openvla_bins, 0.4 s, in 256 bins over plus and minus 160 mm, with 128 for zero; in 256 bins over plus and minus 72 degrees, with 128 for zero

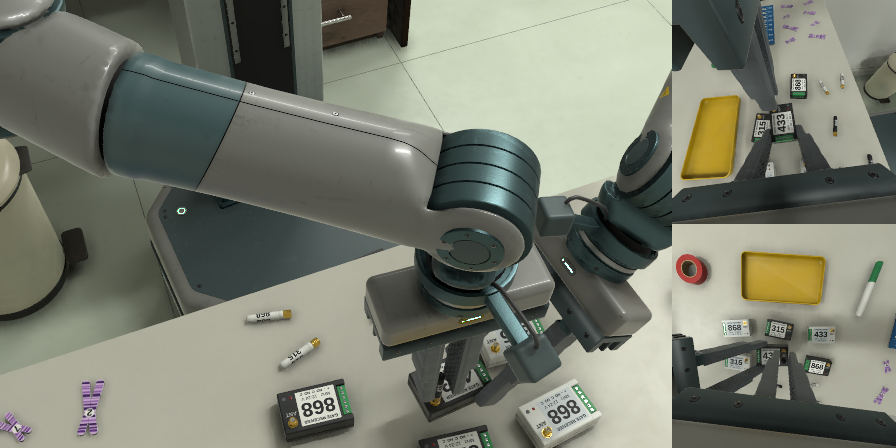R 91 137 709, 1 58 81, -96 23 -15, 16. L 133 138 767, -51 67 53, -41 -74 54, 44. Camera 1582, -1 -59 -81

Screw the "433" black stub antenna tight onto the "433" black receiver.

128 128 128 128 128 128 0 128 128 128 128 128 128 68
